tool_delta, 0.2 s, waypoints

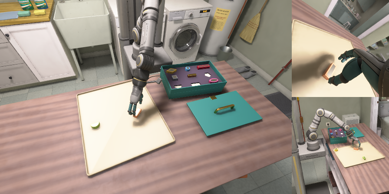R -34 560 407, 0 100 0, -45 0 -89, 61, tips 13 3 105, 20 75 106, 5 76 105. Base. Camera 1478, 1 76 65, 100 -2 0

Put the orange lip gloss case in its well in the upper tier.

R501500503500500500501t500500500i500500500m500500500 B500500500
